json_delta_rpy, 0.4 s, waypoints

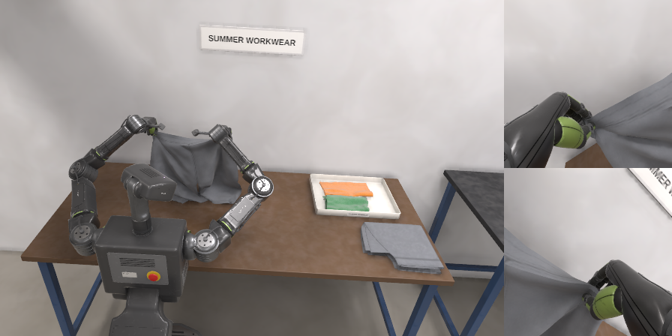R 611 -210 329, 42 0 -91, 91 -2 42, 0, tips 15 46 120, 16 61 125, 3 58 124, -13 54 121, -28 56 109. L 622 106 345, 42 -1 -91, -91 2 -42, 0, tips 20 -50 120, 22 -60 127, 4 -50 123, -12 -50 121, -27 -52 110. Base. Camera -963 -370 1154, 85 0 -52, 3 -100 5

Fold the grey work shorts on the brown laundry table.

{"right": {"position": {"x": 0.4, "y": 0.3, "z": 18.0}, "thumb": {"thumb_x": 5.7, "thumb_y": 27.0, "thumb_z": -16.0}, "index": {"index_x": 3.2, "index_y": -22.7, "index_z": -9.2}, "middle": {"middle_x": 1.2, "middle_y": -8.5, "middle_z": -3.7}, "ring": {"ring_x": 0.0, "ring_y": 0.3, "ring_z": 0.0}, "little": {"little_x": 0.1, "little_y": 0.5, "little_z": 0.0}}, "left": {"position": {"x": -0.7, "y": 0.1, "z": 17.3}, "thumb": {"thumb_x": 0.5, "thumb_y": -26.7, "thumb_z": -16.9}, "index": {"index_x": -2.1, "index_y": 27.6, "index_z": -12.2}, "middle": {"middle_x": 0.4, "middle_y": 4.7, "middle_z": -2.4}, "ring": {"ring_x": 0.0, "ring_y": -0.4, "ring_z": 0.0}, "little": {"little_x": 0.1, "little_y": 0.0, "little_z": 0.0}}, "base": {"forward": 0.0, "left": 0.1, "turn_left": 0.0}}
